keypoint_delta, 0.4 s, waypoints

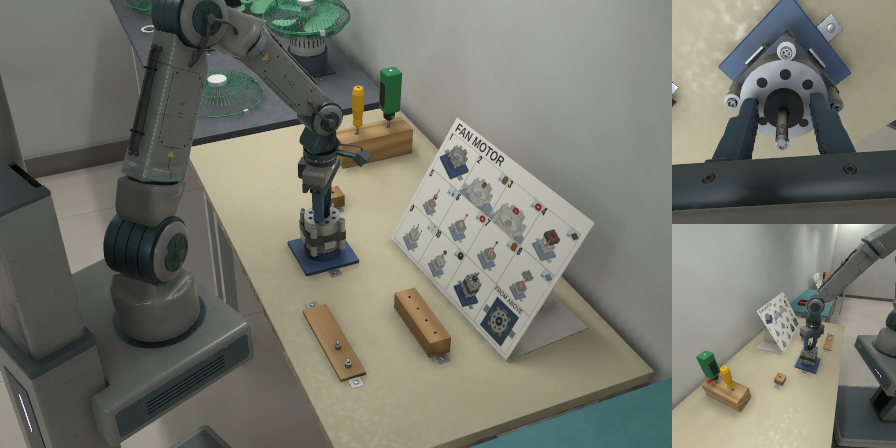R -37 993 1414, 0 100 1, -27 1 -96, 42. Base. Camera 1112, -1 59 81, 100 1 0

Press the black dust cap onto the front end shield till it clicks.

R500494500500500500500500500 B500500500
